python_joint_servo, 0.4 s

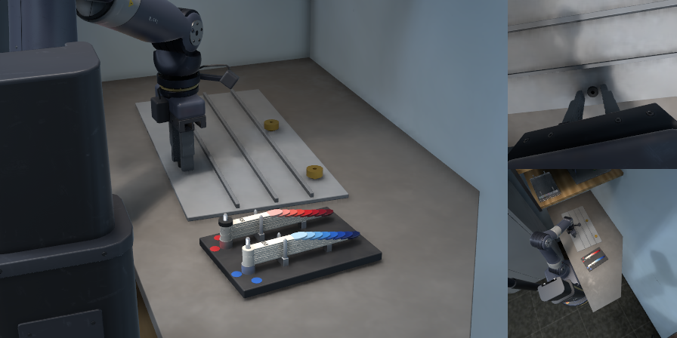R joints 45 16 101 0 63 37, 315 -252 801, 0 0 -100, -99 -14 0, 33. Torso joints 293. Base. Camera -954 25 1402, 86 -27 -43, -31 -95 -1
arm.servo_j([0.780, 0.287, 1.761, 0.002, 1.095, 0.653])
arm.gripper.move(0.033)
torso.move(0.293)
base.move(0.000, 0.000, 0.000)

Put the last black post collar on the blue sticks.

arm.servo_j([0.780, 0.288, 1.760, 0.002, 1.095, 0.654])
arm.gripper.move(0.000)
